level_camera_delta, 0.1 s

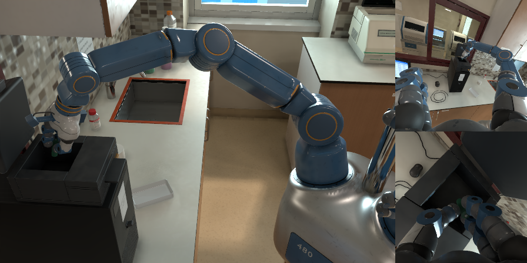R -347 553 686, -44 90 4, -54 -30 78, 0, tips 0 -13 115, 16 9 119, -16 10 119. L 280 329 372, -94 7 34, 30 -34 89, 115, tips 0 72 116, 15 -71 117, -15 -71 117. Camera 1064, 0 60 80, 100 0 0

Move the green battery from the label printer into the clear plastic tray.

R509477498499500506501t500500500i500499500m501499500 L500500500
